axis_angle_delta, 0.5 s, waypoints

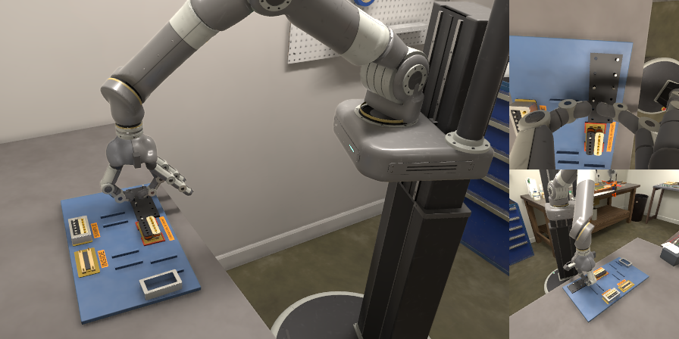R 660 -2 921, 1 0 -100, -95 -30 -1, 7, tips 0 -16 158, 30 124 158, 0 14 160, -30 124 157. Base. Camera 514 965 1566, -13 -85 -51, -99 12 4

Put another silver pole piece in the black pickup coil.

position: 0.0 -0.1 -1.4; rotation: 0.46 -0.89 -0.02 0.6; gripper: 0.7; thumb: 0.0 0.0 0.0; index: 0.0 0.1 0.0; middle: 0.0 0.0 0.0; ring: 0.0 0.2 -0.2
base: 0.0 0.0 0.0
